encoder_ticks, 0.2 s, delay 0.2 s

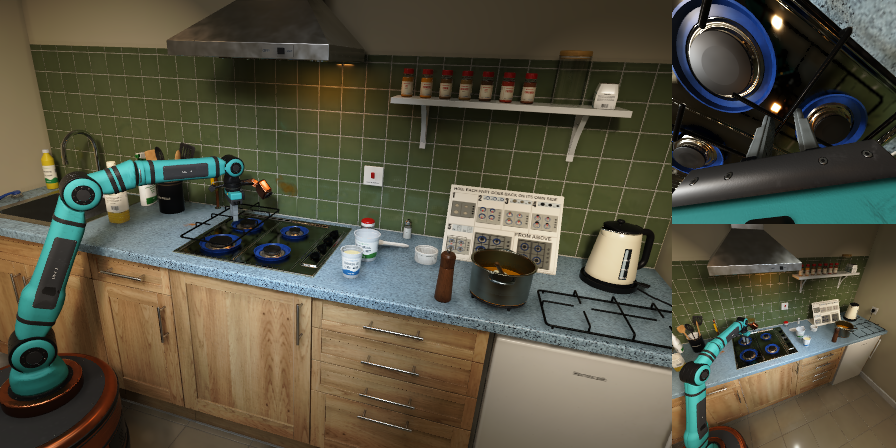R joints 18 19 73 0 88 9, 811 -238 79, 0 0 -100, 45 90 0, 28. Base. Camera -335 -1601 720, 76 55 -36, 59 -80 3
2248,2260,2879,2047,3048,2149,28,0,0,2048

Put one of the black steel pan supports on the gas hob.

2249,2259,2934,2052,2995,2147,0,0,0,2048
